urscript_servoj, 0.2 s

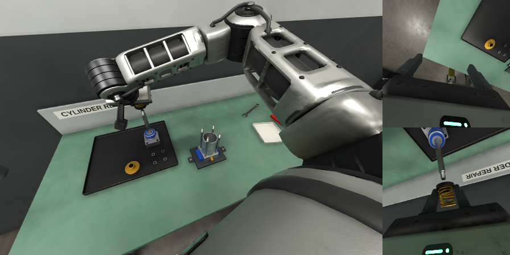R joints 105 22 -105 105 -122 89 107, 532 -99 220, 65 -27 -71, 38 92 0, 39. L joints -32 133 36 112 123 -75 42, 395 257 253, 0 0 -100, 0 -100 0, 110. Torso joints 452. Base. Head -33 45. Camera 108 -45 477, 59 -39 -71, -54 -84 0
servoj([1.8383, 0.3847, -1.8347, 1.8244, -2.1306, 1.5618, 1.8704]) # right
rq_move(164) # right
servoj([-0.5524, 2.3207, 0.6340, 1.9470, 2.1406, -1.3040, 0.7319]) # left
rq_move(0) # left
set_torso([0.452])
set_base([0.000, 0.000, 0.0000])
set_head([-0.5753, 0.7838])

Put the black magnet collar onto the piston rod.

servoj([1.8243, 0.3868, -1.8452, 1.8291, -2.1484, 1.5559, 1.8826]) # right
rq_move(187) # right
servoj([-0.5513, 2.3207, 0.6338, 1.9483, 2.1402, -1.3039, 0.7329]) # left
set_head([-0.5735, 0.7837])
